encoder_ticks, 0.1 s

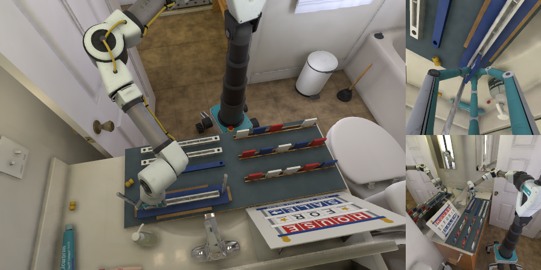R joints 75 68 -106 81 73 -71 37, 489 -654 117, -10 -29 -95, 96 -28 -2, 3, tips 0 -11 199, 4 5 198, -4 5 198. Torso joints 536. Base. Camera 737 -507 945, -45 16 -88, 42 90 -5
2907,2819,841,2966,2878,1242,2467,3,0,-11,199,4,5,198,-4,5,198,536,0,0,2048

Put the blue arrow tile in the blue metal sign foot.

2902,2818,840,2961,2873,1249,2467,0,0,-5,197,1,1,195,-1,0,195,536,0,0,2048
